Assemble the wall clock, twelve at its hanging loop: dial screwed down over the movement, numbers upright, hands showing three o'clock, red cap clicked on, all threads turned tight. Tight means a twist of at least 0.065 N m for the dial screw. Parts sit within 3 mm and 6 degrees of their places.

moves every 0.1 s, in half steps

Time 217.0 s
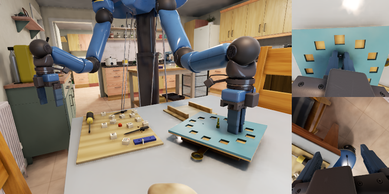C514 R400544414500600500410500543094e424505488 L569557358500600500421500438014e551501435

L500500500500390500500
L500498500500390500500
L500498500500392500500
L500500500500390500500
L500500500500390500500
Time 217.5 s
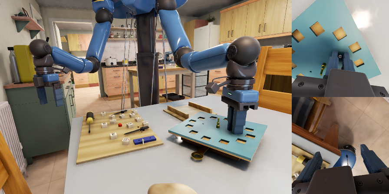C514 R400544414500600500410500543094e424505488 L569557357500600500513500401014e551501435

L500500500500390500500
L500498502500390498500
L500498502500390498500
L500500500500390500500
L500500500500390500500
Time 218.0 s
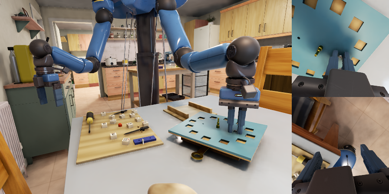C514 R400544414500600500410500543094e424505488 L569557358500600500592500461014e551501435

L500500500500416500500
L500500500498460500500
hold
hold
L500498502502500500486
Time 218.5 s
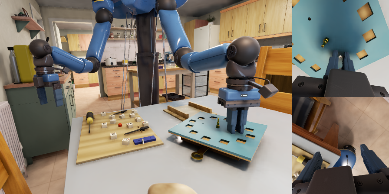C514 R400544414500600500410500543094e424505488 L569557357500600499600500499014e551501435

hold
hold
hold
L500500500
hold
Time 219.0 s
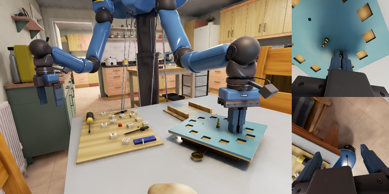C514 R400544414500600500410500543094e424505488 L569557358500600500600500499007e551501435

L500500500498526500500
L500500500498570500500
L500500500500600500500
L500500500500608500500
L500500500500608500500
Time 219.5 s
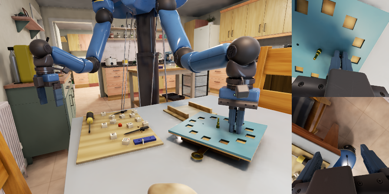C514 R400544414500600500410500543094e424505488 L569557358500600500572500430007e551501435

L498500500500610500500
L498500500500610500500
L498500500500610500500
L498500500500610500500
L498500500500610500500
